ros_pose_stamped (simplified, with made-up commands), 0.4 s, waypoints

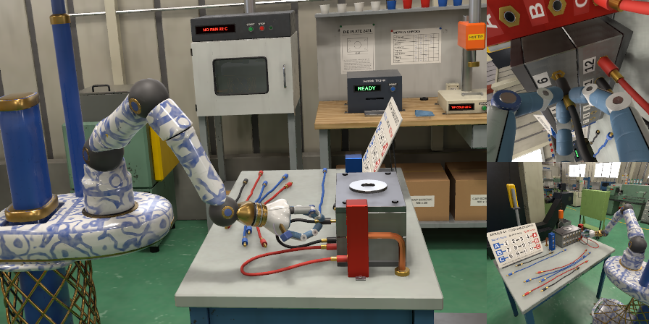R 640 -187 951, 92 30 -26, -39 59 -70, 8, tips 0 -15 142, 10 5 143, -11 0 142. Base. Camera 542 -1727 1525, -5 97 -26, 100 4 -6
pose: {position: {x: 0.6397, y: -0.1870, z: 0.9507}, orientation: {x: -0.424, y: 0.670, z: -0.152, w: 0.590}}
gripper: {position: 0.0081}
thumb: {thumb_x: 0.0000, thumb_y: -0.0149, thumb_z: 0.1422}
index: {index_x: 0.0096, index_y: 0.0046, index_z: 0.1429}
middle: {middle_x: -0.0106, middle_y: 0.0002, middle_z: 0.1424}
base: {forward: 0.0000, left: 0.0000, turn_left: 0.000}

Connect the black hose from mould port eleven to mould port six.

pose: {position: {x: 0.6449, y: -0.1868, z: 0.9513}, orientation: {x: -0.423, y: 0.670, z: -0.150, w: 0.591}}
gripper: {position: 0.0178}
thumb: {thumb_x: 0.0000, thumb_y: -0.0109, thumb_z: 0.1402}
index: {index_x: -0.0144, index_y: -0.0094, index_z: 0.1219}
middle: {middle_x: 0.0214, middle_y: 0.0032, middle_z: 0.1224}
base: {forward: 0.0001, left: 0.0002, turn_left: 0.000}
